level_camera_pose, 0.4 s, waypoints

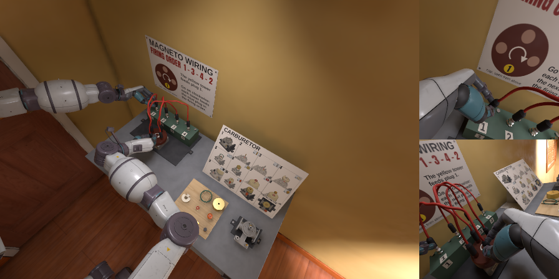R -251 836 565, 5 61 79, 100 2 -9, 1, tips 23 44 153, 27 74 156, 9 56 79. L -266 808 784, 75 64 -18, -16 -8 -98, 0, tips 23 -46 153, 31 -73 156, 9 -55 79. Base. Camera 953, 6 83 56, 100 -8 0
R437709391505561579600502491001t500500500i500500500m500500500 L433702446575564482484492402000t500500500i500500500m500500500 B500500500

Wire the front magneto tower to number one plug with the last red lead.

R437710392505562578600503492000t502530488i503465485m500500499 L435703446575564482483492402000t504471489i498531486m500500501
